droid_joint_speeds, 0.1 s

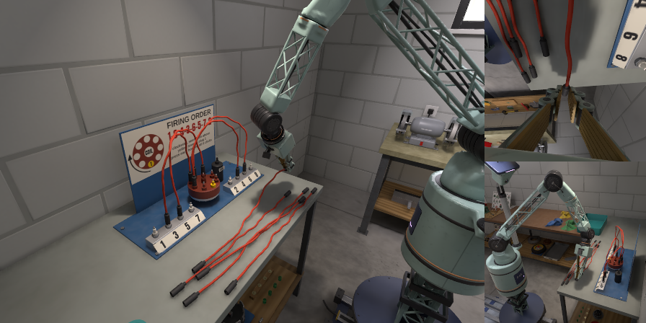R joints -25 45 113 -43 50 -15, 659 96 111, -3 -60 -80, 97 -20 11, 16. Torso joints 143. Base. Camera 248 1042 661, 51 -73 -47, -81 -58 2

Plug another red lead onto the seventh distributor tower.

[0.22, -0.27, -0.01, 0.68, -0.37, -0.16, 1.00, 0.000, 0.000, 0.000, 0.00]
